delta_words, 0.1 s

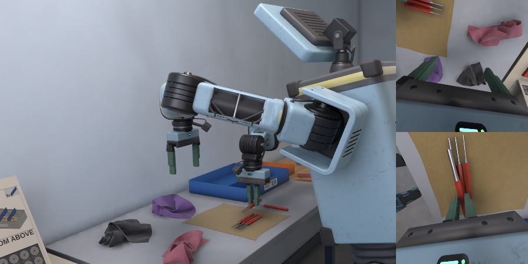R 177 467 1461, 0 100 0, -84 0 54, 13. L -58 303 1358, 0 100 0, -61 0 -80, 110. Base. Camera 534, -1 14 99, 100 5 0

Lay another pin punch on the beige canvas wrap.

R left 7 down 3 near 9 cw 4 close 13 L right 0 B500500500
